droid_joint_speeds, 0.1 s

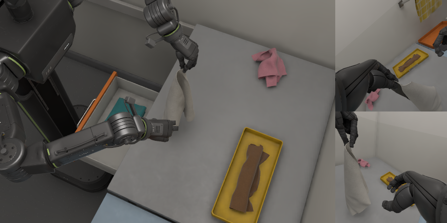R joints 102 46 -93 91 103 -51 33, 590 -107 1182, -15 43 -89, 94 34 0, 28, tips 12 19 104, 20 59 105, 5 60 105, -9 34 56, -18 33 50. L joints 123 29 -105 91 88 -70 66, 583 73 1251, 0 -9 -100, -100 -1 0, 0, tips 13 -34 106, 21 -42 106, 5 -42 107, -9 -36 47, -18 -35 43. Torso joints 794. Base. Camera 806 -534 2172, -20 42 -88, 91 41 -1

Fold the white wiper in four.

[-0.61, 0.19, 0.15, 0.00, 0.29, 0.53, -0.29, 0.65, 0.000, 0.000, 0.000, 0.000, 0.000, 0.000, 0.000, 0.000, 0.000, 0.000, 0.000, 0.000, 0.000, 0.000, 0.000, 0.00, 0.00, 0.00, 0.00, 0.00, 0.00, 0.00, 1.00, 0.000, 0.000, 0.000, 0.000, 0.000, 0.000, 0.000, 0.000, 0.000, 0.000, 0.000, 0.000, 0.000, 0.000, 0.000, 0.000, 0.000, 0.000, 0.00]
